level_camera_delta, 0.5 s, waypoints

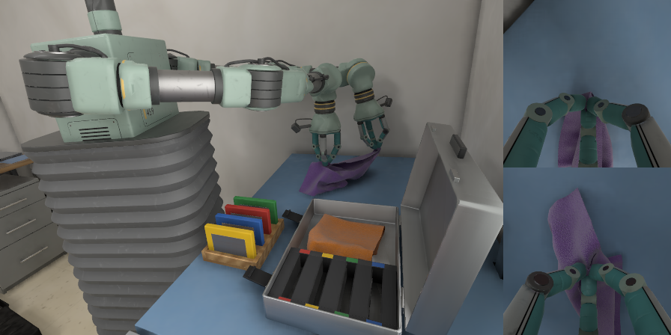R 195 317 836, 0 100 0, 38 0 93, 1, tips 0 -9 148, 7 6 148, -5 5 147. L 381 311 920, 22 97 -10, 76 -24 -60, 0, tips 0 7 146, 9 -4 147, -6 -2 147. Base. Camera 1204, -4 35 93, 99 11 0

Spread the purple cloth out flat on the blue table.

R508507489500493495501t500514493i484489489m514489490 L500501500500500500499t500490494i486507492m515507490 B500500501
